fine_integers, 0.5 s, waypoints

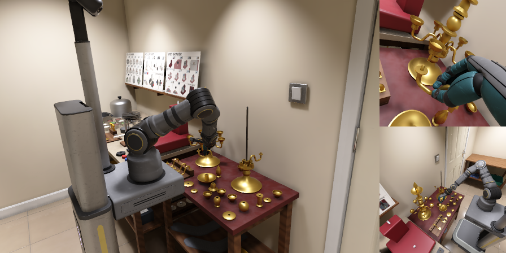R 458 146 152, -4 33 -94, 81 57 16, 0, tips 14 34 103, 19 45 104, 5 46 104. Base. Camera -271 -860 704, 51 80 -31, 83 -55 -6
45764,14637,15245,-13155,-26124,-4128,0,1372,3358,10343,1929,4542,10410,455,4623,10426,0,0,0

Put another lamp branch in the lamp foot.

56074,4673,18033,-21310,-20341,-5881,0,1354,4061,10080,1948,4435,10346,455,4223,10326,9,-87,2
